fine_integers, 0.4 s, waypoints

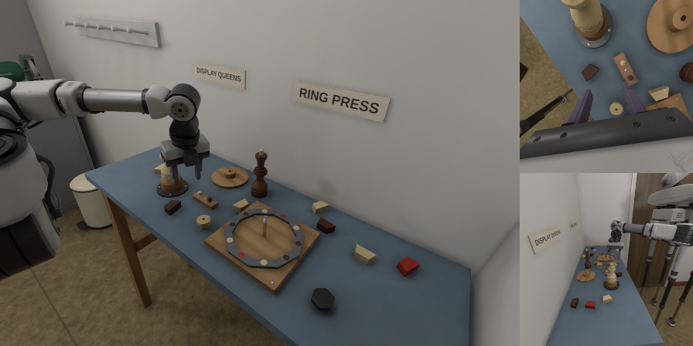R 620 60 123, 10 18 -98, 88 -48 0, 51. Base. Camera 189 -365 498, 77 36 -52, 45 -89 5
62012,6033,12274,-26030,-15405,-2737,5148,0,0,0

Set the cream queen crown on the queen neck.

59274,259,7338,-24676,-18946,-709,5148,-7,9,0
